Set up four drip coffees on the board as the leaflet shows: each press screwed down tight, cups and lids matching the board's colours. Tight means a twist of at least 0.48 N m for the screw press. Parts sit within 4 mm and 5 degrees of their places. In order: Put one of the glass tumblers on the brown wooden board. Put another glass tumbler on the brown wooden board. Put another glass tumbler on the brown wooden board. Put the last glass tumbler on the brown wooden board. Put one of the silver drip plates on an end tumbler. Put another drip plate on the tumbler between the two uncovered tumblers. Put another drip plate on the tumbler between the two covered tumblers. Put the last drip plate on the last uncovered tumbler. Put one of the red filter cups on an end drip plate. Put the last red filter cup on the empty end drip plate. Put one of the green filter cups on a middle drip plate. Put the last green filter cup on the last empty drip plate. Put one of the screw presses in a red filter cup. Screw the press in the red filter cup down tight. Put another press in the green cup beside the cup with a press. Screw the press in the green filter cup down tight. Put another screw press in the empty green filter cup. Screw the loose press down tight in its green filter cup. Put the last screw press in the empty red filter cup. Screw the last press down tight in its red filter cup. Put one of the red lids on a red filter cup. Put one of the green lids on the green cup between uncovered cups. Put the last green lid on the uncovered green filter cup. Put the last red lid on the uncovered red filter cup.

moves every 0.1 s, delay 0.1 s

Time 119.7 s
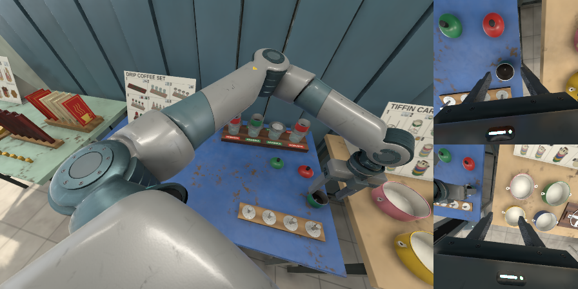C549 R652573283500600500598500479071e648515198 L600632305500600500597500477082e534543353 E544549

L495515497
L495525497
L496528498
L498526499
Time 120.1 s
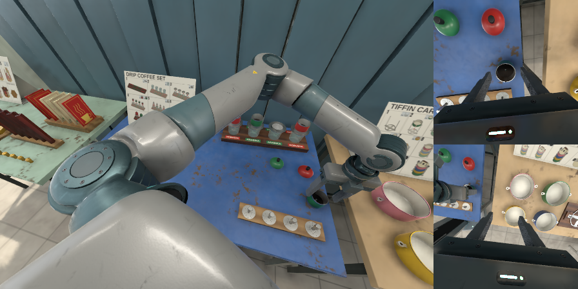C549 R652573283500600500598500479071e648515198 L599637304500600500597500477082e534546354 E544549

L498521499e504514497
L499512500e502507498
L499505500500500500469
hold
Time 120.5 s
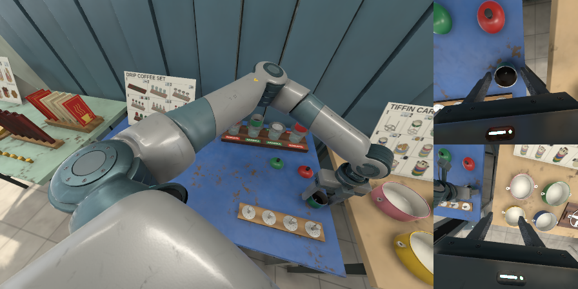C549 R652573283500600500598500479071e648515198 L599644304500600500597500477082e535551353 E544549

L499499500
hold
L498498500
L498493500500500500492
L498486502
